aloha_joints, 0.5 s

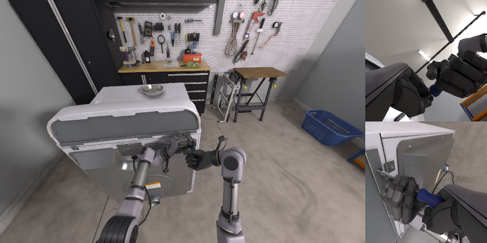R joints 32 -12 107 48 -103 131, 579 -1 919, 22 96 17, 14 14 -98, 0, tips 22 64 106, 21 40 69, 5 38 66, -11 33 57, -27 35 53. L joints 46 -4 47 122 -77 -95, 639 -56 902, 18 -98 -3, -1 3 -100, 0, tips 14 -45 122, 21 -49 125, 5 -47 124, -11 -49 122, -30 -57 108. Torso joints 262. Base. Head 0 40. Camera 244 -1 1385, 76 0 -64, 0 -100 0
[0.802, -0.076, 0.828, 2.134, -1.341, -1.654, 0.00, 0.014, -0.045, 0.122, 0.021, -0.049, 0.125, 0.005, -0.047, 0.124, -0.011, -0.049, 0.122, -0.030, -0.057, 0.108, 0.554, -0.207, 1.867, 0.838, -1.789, 2.294, 0.00, 0.022, 0.064, 0.106, 0.021, 0.040, 0.069, 0.005, 0.038, 0.066, -0.011, 0.033, 0.057, -0.027, 0.035, 0.053, 0.262, 0.000, 0.000, 0.000, 0.001, 0.698]

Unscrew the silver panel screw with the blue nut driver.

[0.807, -0.064, 0.835, 2.140, -1.340, -1.645, 0.00, 0.021, -0.082, 0.099, 0.019, -0.027, 0.113, 0.005, -0.038, 0.118, -0.011, -0.042, 0.119, -0.031, -0.056, 0.108, 0.605, -0.289, 1.825, 0.598, -1.913, 2.192, 0.00, 0.026, 0.084, 0.087, 0.022, 0.044, 0.061, 0.005, 0.041, 0.062, -0.011, 0.037, 0.056, -0.027, 0.037, 0.054, 0.262, 0.000, 0.000, 0.000, 0.001, 0.699]
